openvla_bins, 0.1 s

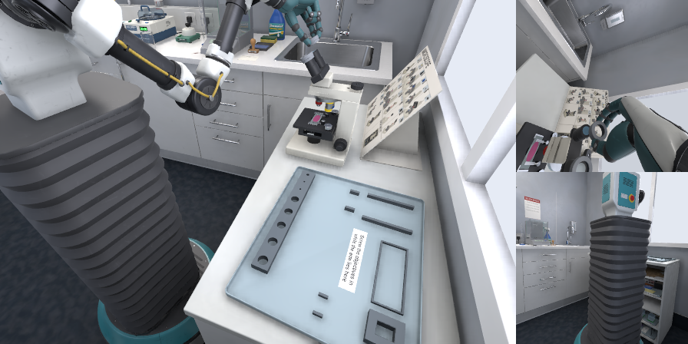R 154 -384 764, 55 76 35, 61 -65 46, 26, tips 15 26 124, 23 68 125, 6 67 125, -10 42 56, -22 42 51. Base. Camera 1382, -3 -76 -65

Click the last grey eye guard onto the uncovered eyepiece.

128 130 132 127 127 127 31 128 128 128 128 128 128 128 128 128 128 128 128 128 128 128 128 128 128
